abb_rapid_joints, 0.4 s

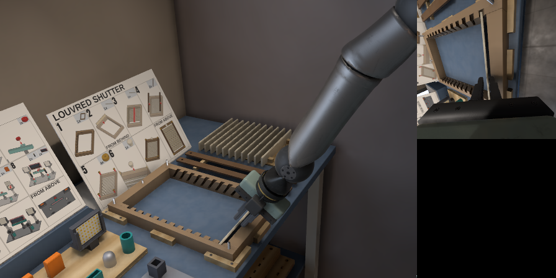R joints -50 28 -29 130 22 -7 95, 514 159 858, 57 0 -82, -82 0 -57, 13. Torso joints 474. Base. Camera 118 818 1459, 52 -72 -45, -83 -55 -8
MoveAbsJ [-49.9,28.2,-28.7,129.9,22.3,-6.8,95.2], vmax, fine, tool0;
g_MoveTo 12.7;
Set_torso [474.4];
Set_base [0.0,0.0,0.0];

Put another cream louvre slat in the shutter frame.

MoveAbsJ [-45.6,23.2,-32.1,128.7,19.7,4.9,88.8], vmax, fine, tool0;
